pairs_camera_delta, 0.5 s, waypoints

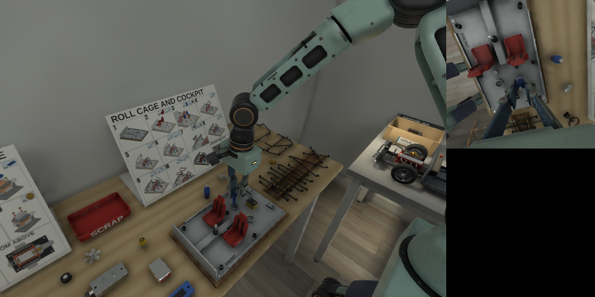R 39 139 703, -4 81 58, -70 -44 56, 18. Base. Camera 596, 4 -81 -59

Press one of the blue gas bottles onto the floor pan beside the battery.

position x=-1 y=+8 z=+5 rotation rx=-0.1 ry=+0.2 rz=+0.2 grip=-18 | base forward=+0 left=+0 turn_left=+0.0
